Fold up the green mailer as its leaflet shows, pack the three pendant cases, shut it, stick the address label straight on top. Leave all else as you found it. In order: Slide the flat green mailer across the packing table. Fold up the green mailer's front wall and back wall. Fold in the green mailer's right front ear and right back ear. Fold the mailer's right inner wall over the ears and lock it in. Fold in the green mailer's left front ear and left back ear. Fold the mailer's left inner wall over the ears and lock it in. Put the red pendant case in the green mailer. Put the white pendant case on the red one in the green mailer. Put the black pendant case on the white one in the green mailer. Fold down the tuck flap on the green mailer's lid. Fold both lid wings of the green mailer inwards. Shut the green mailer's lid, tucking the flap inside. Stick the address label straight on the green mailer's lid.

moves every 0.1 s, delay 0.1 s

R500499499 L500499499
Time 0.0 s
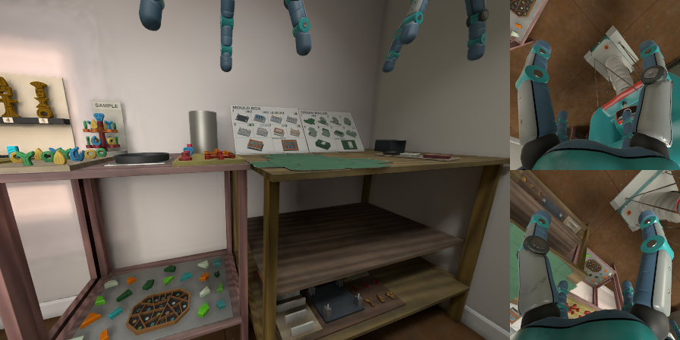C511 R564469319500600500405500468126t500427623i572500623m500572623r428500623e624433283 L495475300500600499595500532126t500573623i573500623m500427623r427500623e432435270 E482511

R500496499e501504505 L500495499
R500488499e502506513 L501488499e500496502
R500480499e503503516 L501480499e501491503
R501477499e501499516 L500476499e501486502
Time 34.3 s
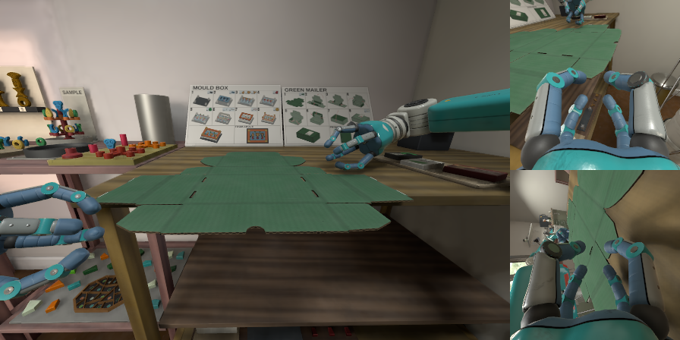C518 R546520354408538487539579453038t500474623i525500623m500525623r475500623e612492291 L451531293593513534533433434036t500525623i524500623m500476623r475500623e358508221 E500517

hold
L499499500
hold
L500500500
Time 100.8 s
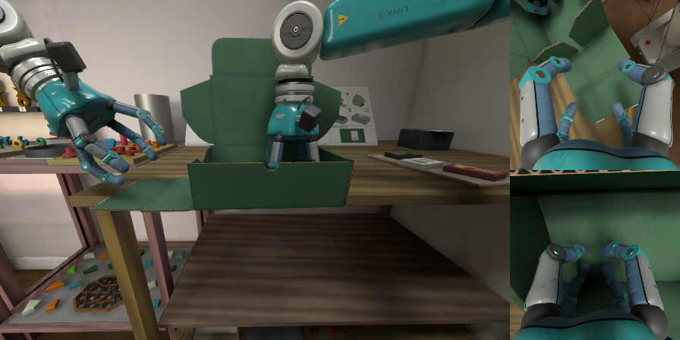C518 R515527328499600501427499568028t500480623i519500623m500521624r481500624e582465302 L452517319566575506520490402077t500545623i545500624m500455623r455500623e367471266 E500517

Rm500501501 L487505494494487489500t500495500i495500500m500505500r505500500e487504478
Rr499500500 L487505494494487489500t500495500i495500500m500505500r505500500
L487504494494487489500t500493500i492500500m500507500r507500500
L488505494494488489500t500495500i495500500
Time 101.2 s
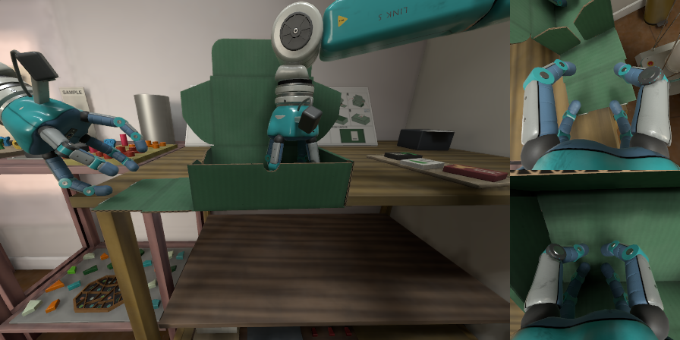C518 R515527328499600501427499568028t500480623i519500623m500521624r481500623e582465302 L447520316576564514536477410064t500539623i539500623m500462623r461500623e361473256 E500517

Rm500501501r499500500 L488505494493488489500t500493500i493500500m500507500r507500500
L488505494493488489500t500490500m500505500r510500500
Rm500501501 L488504494494488489500t500493500i493500500m500507500r507500500
Rr499500500 L488504494494488489500t500494500i493500500m500507500r507500500
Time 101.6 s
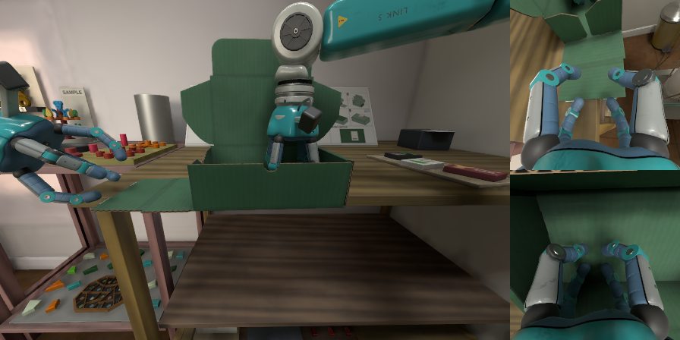C518 R515527328499600501427499568027t500480623i519500623m500520623r481500623e582465302 L442522314582552523546461420048t500529623i532500623m500469623r470500623e357474247 E500517

Rm500500501 L487505494494487490500t500490496i482500494m500517494r516500494
L488505493494487490500t500495500i495500500m500504500r505500500
Rr499500500 L488505493494488489500t500495501i495500501m500504501r505500501
L488505494494488489500t500492502i494500502m500506503r506500503
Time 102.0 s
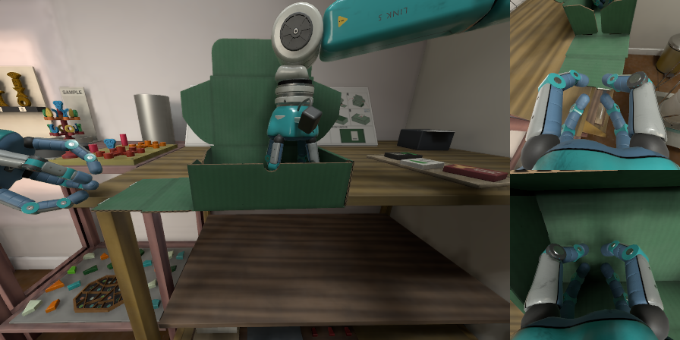C518 R515527328499600501427499568027t500480623i519500623m500520623r480500623e582465302 L436524312584541535553447434029t500521622i521500622m500479621r480500621e355475238 E500517

L488505494494488489500t500493497i489500496m500511496r511500496
L491503495495490491500t500499500i498500500m500501500r502500500
Rt500501500 L493502496496493494500t500497501i497500501m500504501r504500501
L497501498498496497500t500499502m500500502r501500502
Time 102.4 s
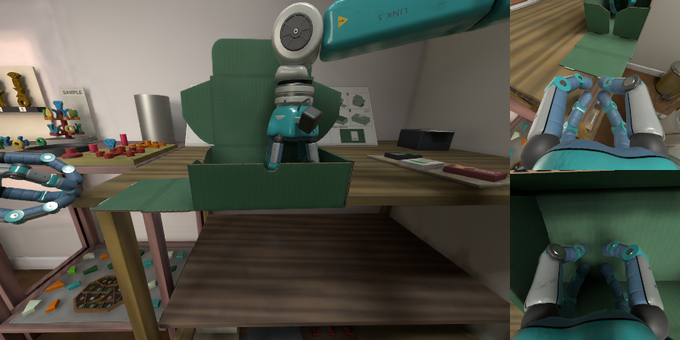C518 R515527328499600501427499568027t500480623i519500623m500520623r480500623e582465302 L432526310583533545554435447016t500515621i514500621m500486621r487500621e353478230 E500517

L499499499t500496501i497500501m500503501
Lt500491495i487500493m500513493r514500493
L500499500500500500500t500498500i498500500m500502500r501500500
hold
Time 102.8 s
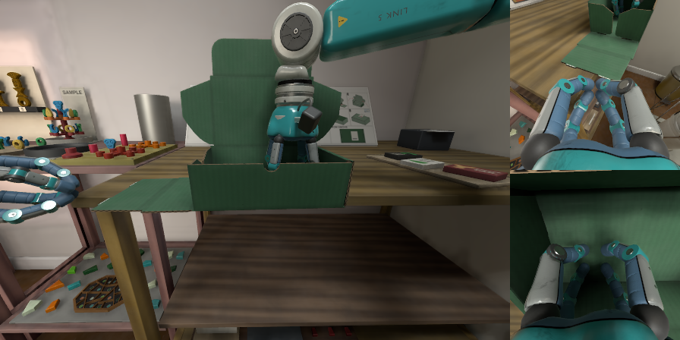C518 R515527328499600501427499568026t500481623i519500623m500520623r480500623e582465302 L431527309582531547554433450005t500509621i508500621m500491621r493500621e353478229 E500517

L503507499501499498500m500497502e500518497
L507516499503499495500m500499501e501539494
L514525499505499491500i501500500e505557493
L521528500506500489500e513571492
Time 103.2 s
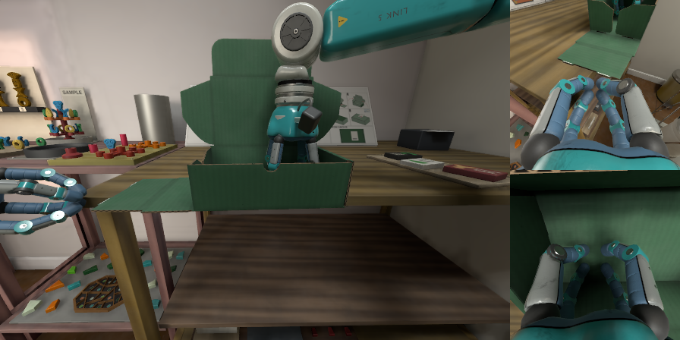C518 R515527328499600501427499568026t500481623i519500623m500520623r480500623e582465302 L432530309583528549553432449010t500512623i511500623m500488623r489500623e353486227 E500517

Rm500500501 L526515500505502490500e515559496
L527494501504504492500e513536503
L522478501503505494500
L514470501502506496500t500502500i502500500m500498500r498500500
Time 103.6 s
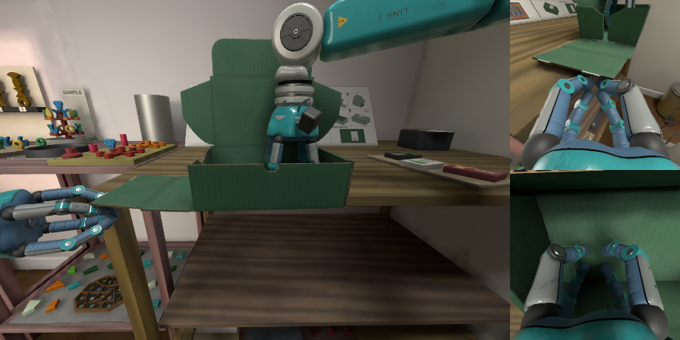C518 R515527328499600501427499568026t500481623i519500623m500520623r480500623e582465302 L444535310588510547539429441010t500511623i512500623m500488623r489500623e359510226 E500517

L511469503502509498500t500504500i503500500m500497500r497500500
L513470506501513498500i502500500m500498500r498500500
L515472508501515497500t500508499i506500500m500495500r494500500
L517474509501515497500t500506500i503500500m500497500r497500500
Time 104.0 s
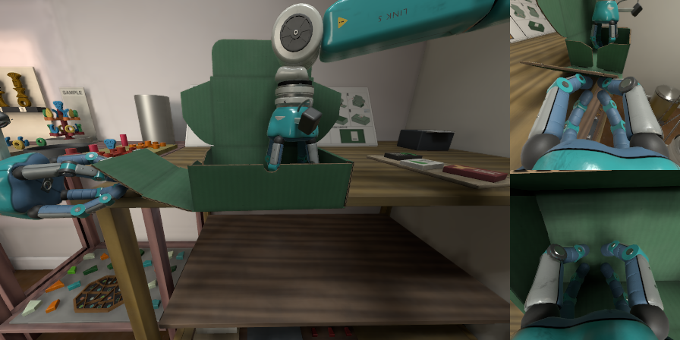C518 R515527328499600501427499568026t500481623i519500623m500520623r480500623e582465302 L450522312594505533527429435015t500514623i514500623m500486623r486500623e359507234 E500517

L521481509500515498500t500511500i508500500m500492500r492500500
L525489509500514498500t500508500i504500500m500496500r496500500
L528493508500511498500t500513500i509500500m500491500r491500500
L529494507500508498500t500508500i505500500m500495500r495500500
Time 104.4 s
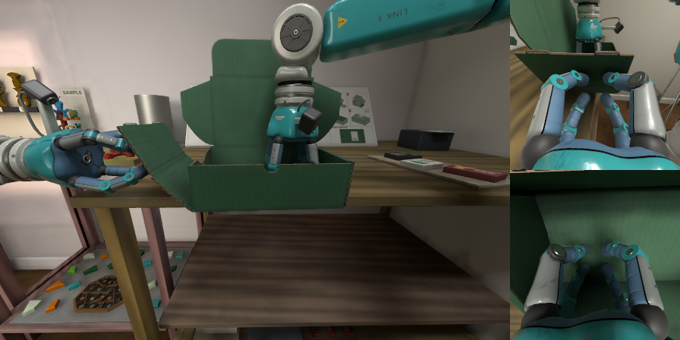C518 R515527328499600501427499568025t500481623i519500623m500520623r480500623e582465302 L459516316599501512509429430031t500524622i520500623m500480623r480500623e364507249 E500517

Rt500499500 L529495506500505501500t500511500i508500500m500492500r492500500e514499526
L527496504500502505500
L520497503500500510500t500503500
Rm500500501 L512497501500500515500t500496501i504500501
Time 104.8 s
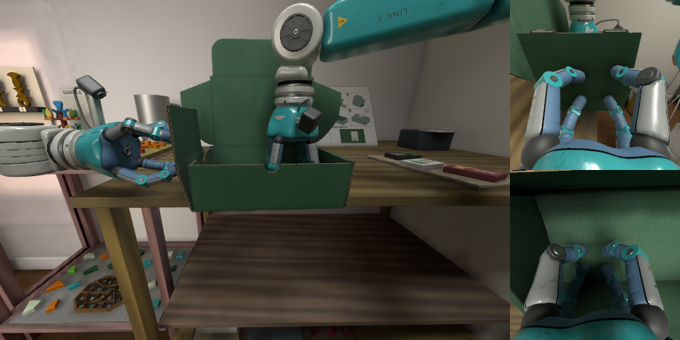C518 R515527328499600501427499568026t500480623i519500623m500520623r480500623e582465302 L471514318600505505507429430050t500536622i527500623m500472623r472500623e370507261 E500517

L506497500500500518500t500494501
L504497500499500519500t500495501i503500501
Rm500501500 L504497499499500519500t500497500
L504498500500499518500
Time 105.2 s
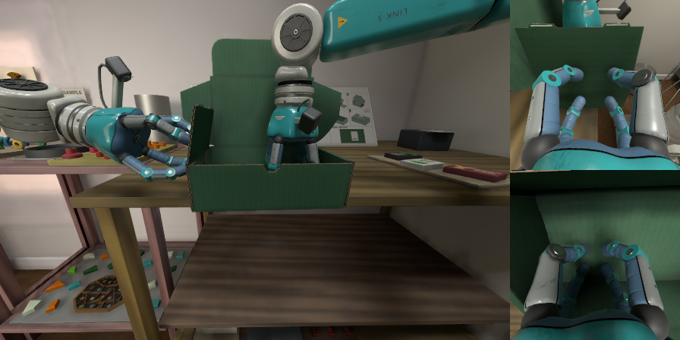C518 R515527328499600501427499568026t500480623i519500623m500519623r480500623e582465302 L474514319595531505526433431046t500530623i529500623m500471623r471500623e369492268 E500517

L504499499499500515500
Rr501500500 L504499499499500511500
L503500499500500506500i502500501
hold
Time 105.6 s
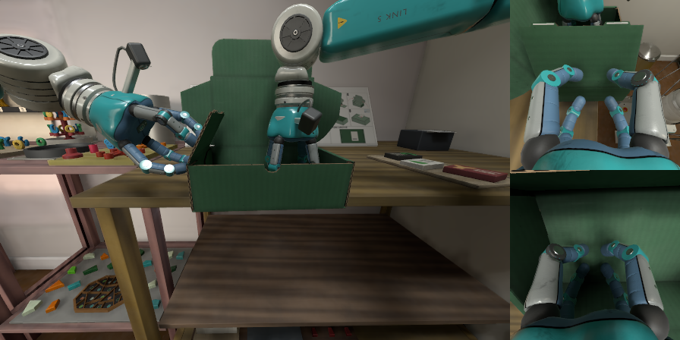C518 R515528328499600500427499568026t500480623i519500623m500520623r480500623e582465302 L474514319587549506539438431045t500529623i529500623m500471623r471500623e371478272 E500517

Rr501500501 L502501499499501501500
Ri501500501m500500501
Rt500500501
Lt500501500i503500501m500498500r498500500
R501503498499500504500t500501500
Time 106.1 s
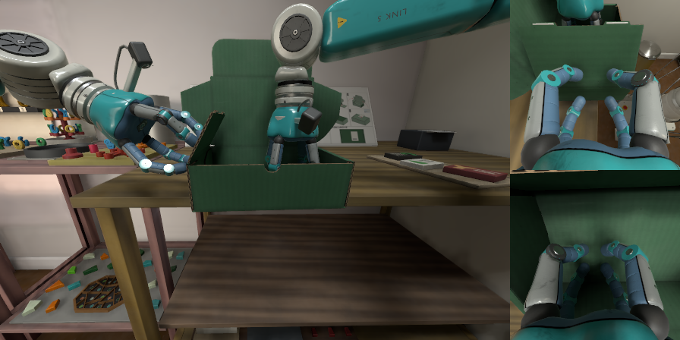C518 R515527328499600500427499568026t500480623i519500623m500520623r480500623e582465302 L474514319587550505539439432045t500529623i530500623m500471623r471500623e371476273 E500517

R502502498499500508500
R502502498499500511500 L504501500500500504500i503500501
R502502498499500512500 L505500500499500508500
R501503498499500508500 L507500499499500513500e514474512
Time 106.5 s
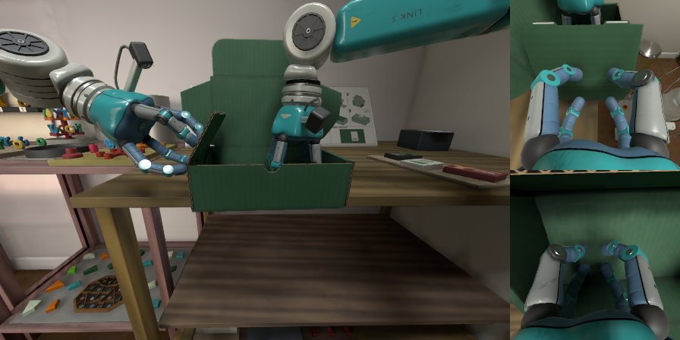C518 R515527328490599500427492568026t500481623i520500624m500520624r480500623e588467302 L474514319586551506541440431048t500530623i530500623m500469623r469500623e372475273 E500517

L508501499499500517500e517468514
Rt500499500 L508501499499500518500i504500502e521468515
R500503499499500501500 L507502499498500519500
L506502499498501519500t500501501
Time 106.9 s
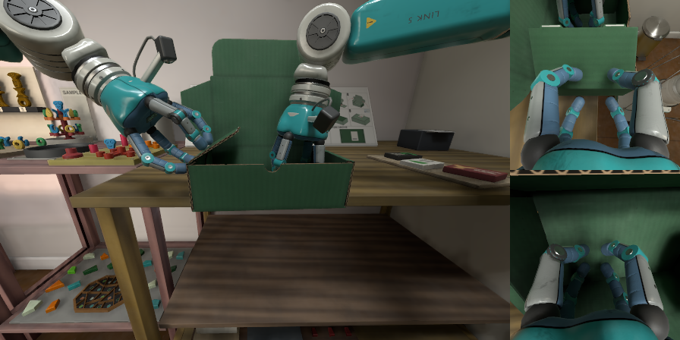C518 R515527328483599500427488568026t500481623i520500624m500520624r481500623e591468301 L476514319572569506554449433048t500530623i530500623m500469623r469500623e378463278 E500517

Ri500500499r499500500 L506503500499501519500
L506504500499500520500
L505504499498500520500
L504504499498500519500t500499499
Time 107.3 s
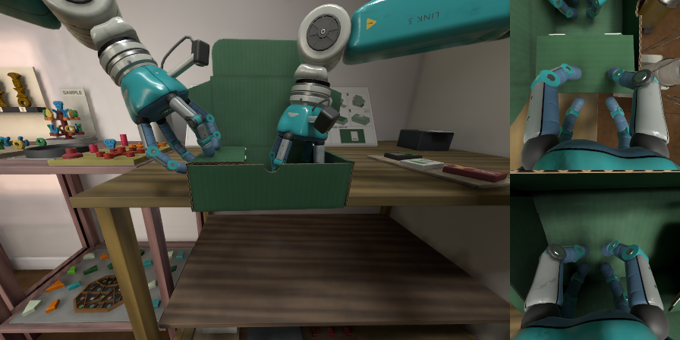C518 R515527328483599500427488568026t500481623i520500623m500520624r481500623e591468301 L478515319550586504566465433049t500531624i532500624m500469623r469500623e389452284 E500517

L504505499498500519500i501500500
L504506499498501519500i499500500
L503508499499501520500
Rr498500501 L503511499499500518500i497500499
